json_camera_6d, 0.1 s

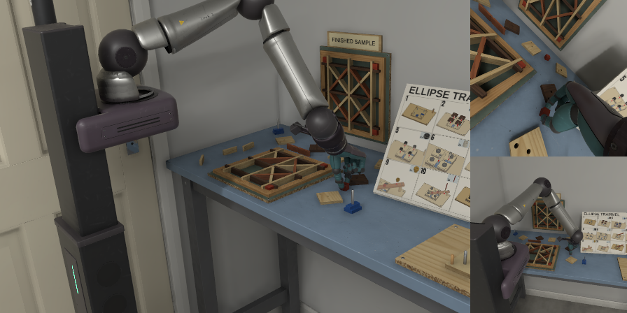R 295 69 1481, 10 92 37, 68 -34 66, 4, tips 15 33 124, 16 61 125, 6 44 70, -9 40 62, -21 40 55. Base. Camera 1508, -8 -93 -35
{"arm": {"position": [0.295, 0.069, 1.481], "rotation": [-0.731, -0.185, 0.657, 0.675, -0.339, 0.655], "gripper": 0.004, "thumb": [0.015, 0.033, 0.124], "index": [0.016, 0.061, 0.125], "middle": [0.006, 0.044, 0.070], "ring": [-0.009, 0.040, 0.062], "little": [-0.021, 0.040, 0.055]}, "base": [0.000, 0.000, 0.000]}

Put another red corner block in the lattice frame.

{"arm": {"position": [0.293, 0.057, 1.477], "rotation": [-0.731, -0.185, 0.657, 0.675, -0.339, 0.655], "gripper": 0.000, "thumb": [0.016, 0.048, 0.120], "index": [0.018, 0.048, 0.121], "middle": [0.006, 0.044, 0.068], "ring": [-0.009, 0.040, 0.060], "little": [-0.020, 0.040, 0.054]}, "base": [0.000, 0.000, 0.000]}
